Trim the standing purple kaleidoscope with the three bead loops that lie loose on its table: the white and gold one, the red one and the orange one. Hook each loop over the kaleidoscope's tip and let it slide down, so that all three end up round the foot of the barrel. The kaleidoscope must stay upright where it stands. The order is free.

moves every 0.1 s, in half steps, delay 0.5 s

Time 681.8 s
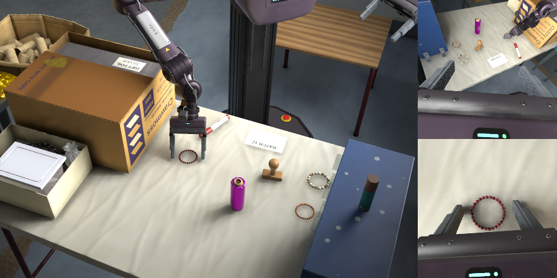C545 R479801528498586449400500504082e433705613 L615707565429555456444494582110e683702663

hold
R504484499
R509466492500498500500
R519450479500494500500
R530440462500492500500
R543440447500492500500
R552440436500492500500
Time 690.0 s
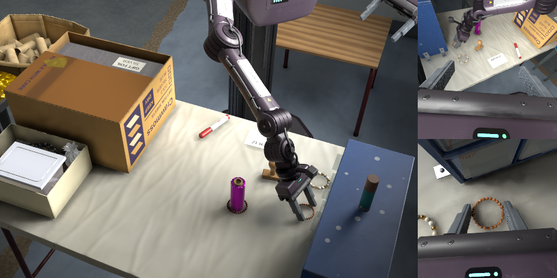C545 R566801474541585467438500422054e506714562 L616707565429555456444493582110e683702663

hold
hold
hold
R496500504
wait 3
R491484503500504500500
R484468504500510500500
R470446504500520500500
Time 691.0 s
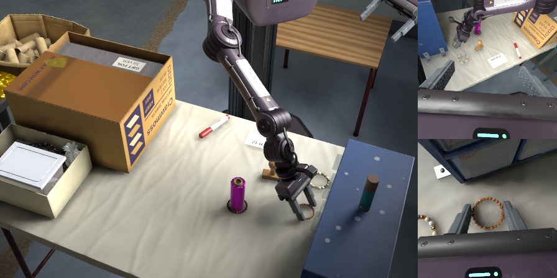C545 R566801474542585467438500422054e505714562 L616707565429554456444493582110e683702663

R455434508500526500500
R438426507500530500500
R422428508500534500500
R416428508500536500500
R415432510501536501500
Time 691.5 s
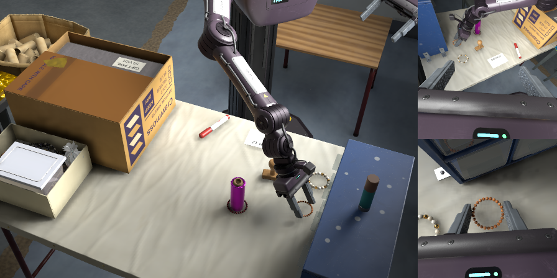C545 R564797475540585465434500425054e502712562 L616707565429554456444493582110e683702663

R411440511501534501500
R404456512500534500500
R405472511500532500500
R414484511500528500500
R435494510501522501500
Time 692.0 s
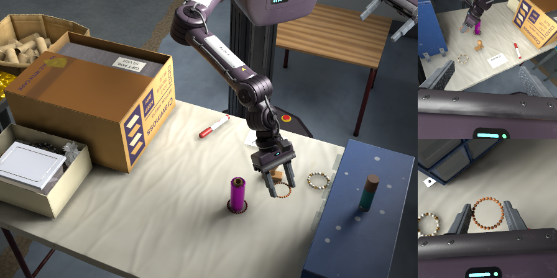C545 R545777476527584454414500449054e482701565 L615707565429554456444494582110e683702663

R456498506500516500500
R480498502
R494498503
hold
hold
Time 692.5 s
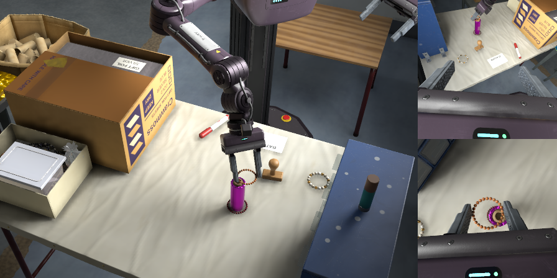C545 R520769479513585448403500477054e466698572 L615707565429555456444494582110e683702663

hold
hold
R501498501
hold
R501498501
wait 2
R500510503
R500524503e509500494
R500534503e510502493
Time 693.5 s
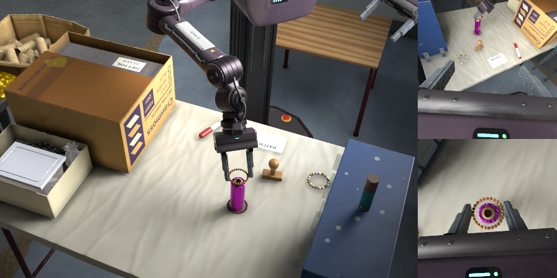C545 R516769479510585448402500481054e464698574 L615707565429555456444494582110e683702662

R500538503e509510494
R499542504e510518490
R500538503
R500534503
R500530503500500500526
R500516503
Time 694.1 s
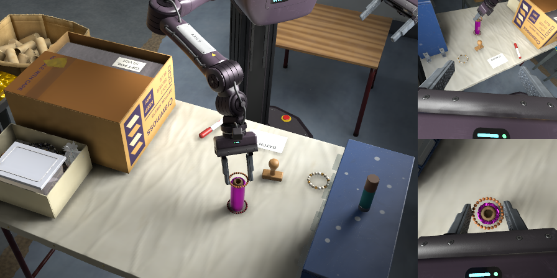C545 R517773479510585448402500481054e464698573 L615707565429555456444494582110e683702663

hold
hold
hold
hold
hold
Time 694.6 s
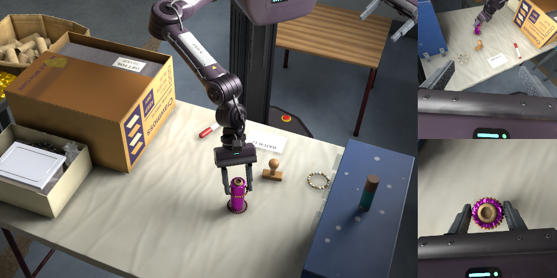C545 R517784479510585448402500481054e465702572 L615707565429555456444494582110e683702663

hold
hold
hold
R501480504497500500500
R503462509494502500503
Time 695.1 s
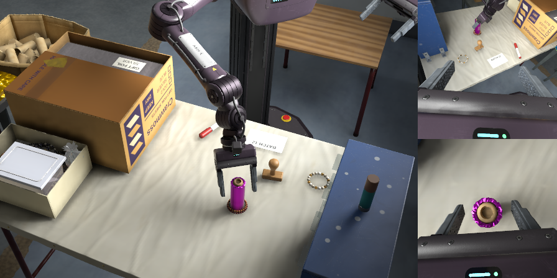C545 R517785479510585448402500481080e465702572 L615707565429555456444494582110e683702663

R505438514492502500500
R517422520489502500505
R546432528487502498500
R577452531486502497500
R597476531484502498500
R606494532484502498504e551494470
R607504533484502498500
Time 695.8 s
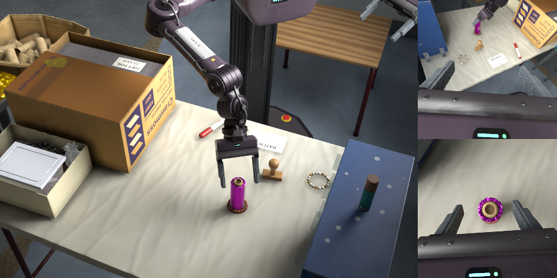C545 R518775481510582444402499482085e462700574 L615707565429555456444493582110e683702663

R606502532483502497500
R603510534486502497500
R600520537486502497500
R593536538484502498500
R581550538484502498503
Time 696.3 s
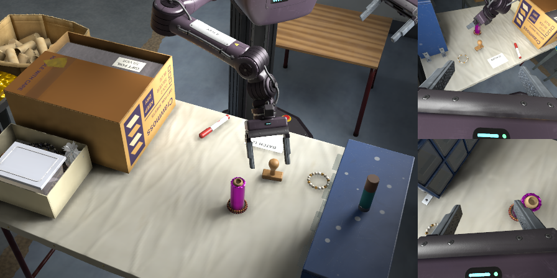C545 R541767489510573433401499484089e467698571 L615707565429555456444493582110e683702663

R563560537486502497500e571532487
R546560533487502498500e561534494
R529548525490502498500e545530498
R517536517493500498500
R507518510
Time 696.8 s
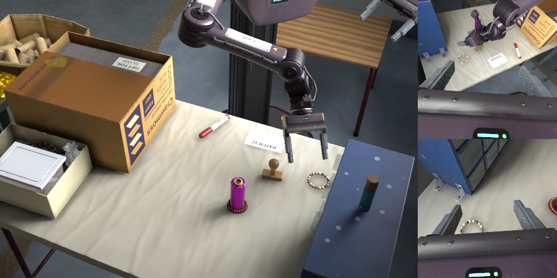C545 R568773499510563423401499487089e487702563 L616707565429555456444493582110e683702663

hold
hold
hold
hold
R497498500
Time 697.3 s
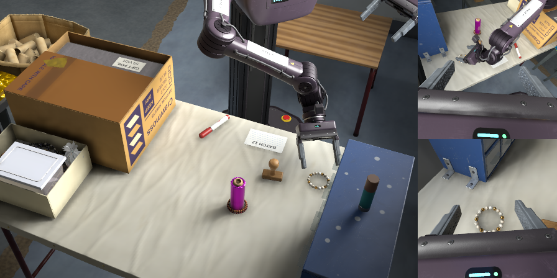C545 R579787505510555417401499488092e501710562 L616707565429554456444493582110e683702663

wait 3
R497508497
R499520493
R499532490
R499538490
R499536493
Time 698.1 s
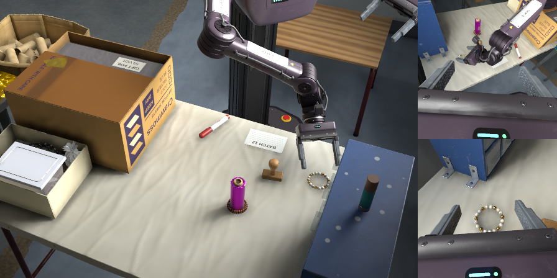C545 R579787505510555417401499488092e501710562 L616707565429554456444493582110e683702663

R500530497
R499524499
R497520500
R499512501
hold
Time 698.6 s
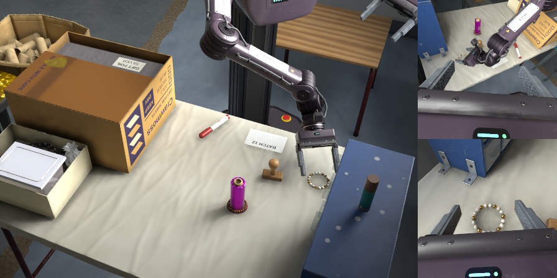C545 R579793503510555417401499488092e504712562 L616707565429554456444493582110e683702663

hold
R497498503500500500469
hold
hold
hold
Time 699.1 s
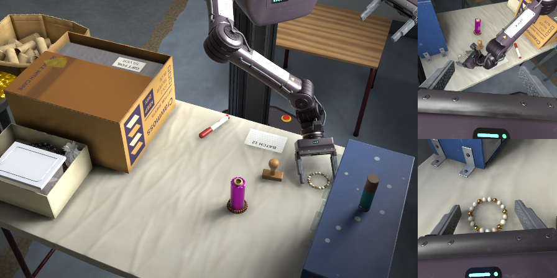C545 R579800502510555417401499488092e506715562 L616707565429554456444493582110e683702663

hold
hold
hold
hold
R494484500
R490464498501498499500
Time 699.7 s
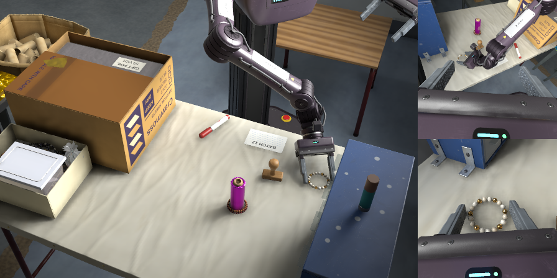C545 R579800502510555417401499488070e506715562 L616707565429554456444493582110e683702663

R487438496501496499500
R483420494500494500500
R477404494499492501500
R469402491500492500500e446446505
R445418481500492500500e430448514
R420442472500492500500e413456525
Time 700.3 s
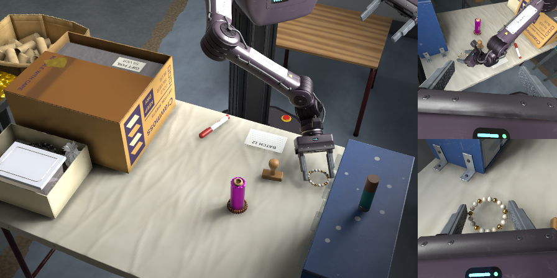C545 R578795502511555417401500487070e504713562 L616707565429554456444493582110e683702663

R404468467499492499500e407468534
R399482464499490499500
R399490464500490500500e410502545
R397492466500492500500e416518548
R397496466500492500500e427520548
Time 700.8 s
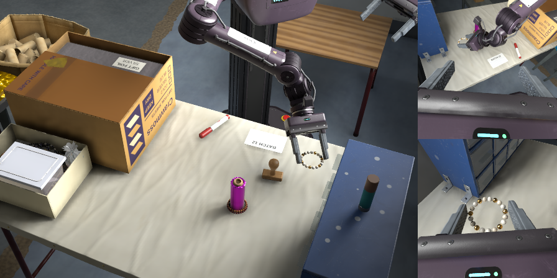C545 R568772498517555418402499479070e488699563 L616707566429554456444493582110e683702663

R399496464500492500500e438524546
R406498466500492500500
R417500472500492500500
R438500479
R459498489497498500500
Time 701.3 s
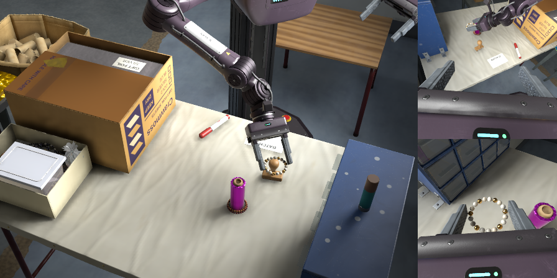C545 R540768488524555420404500471070e462696575 L615707565429555456444493582110e683702663

R480498497
R494498500500500500500
hold
hold
hold
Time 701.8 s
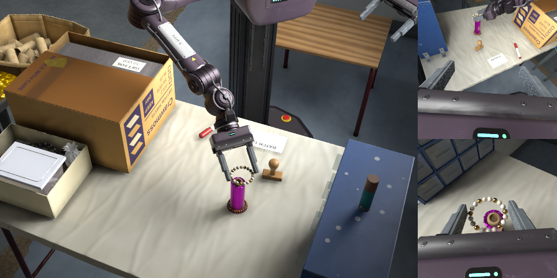C545 R518768480529555422406500465070e449700585 L615707565429555456444494582110e683702663

hold
R501498504
R504498504
hold
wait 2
R499510501
